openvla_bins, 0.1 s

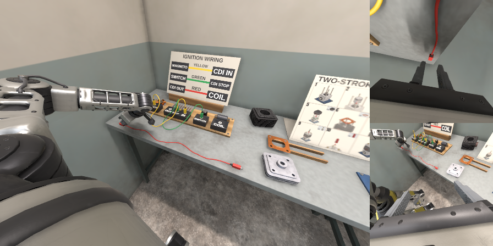R 321 124 61, -38 6 92, 89 -25 38, 110. L -300 -14 626, -67 31 67, -42 59 -69, 30. Base. Head 35 40. Camera 446, 0 -76 -64

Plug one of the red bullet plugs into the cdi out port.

128 128 128 128 128 128 255 126 128 130 128 128 128 69 128 128 128 128 128
